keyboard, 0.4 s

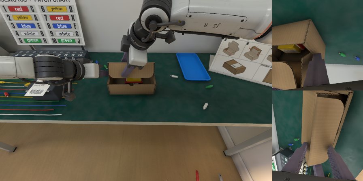R -47 293 388, -34 85 40, 1 43 -90, 55. L -138 358 422, 34 65 68, -94 24 24, 0. Base. Head -3 49. Camera 1242, 0 75 66, 100 0 0

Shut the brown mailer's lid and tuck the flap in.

R> f20 w7 i15 x12
